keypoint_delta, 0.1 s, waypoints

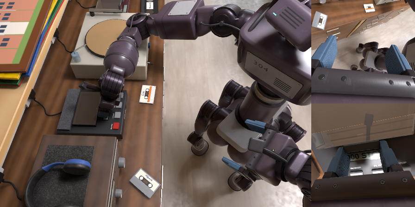R -212 821 524, -34 94 1, 3 0 100, 60. L 200 513 225, -52 58 63, 57 -31 76, 94. Camera 892, 0 83 55, 100 0 0

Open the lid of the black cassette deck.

R496467501496499505496500496 L500500500
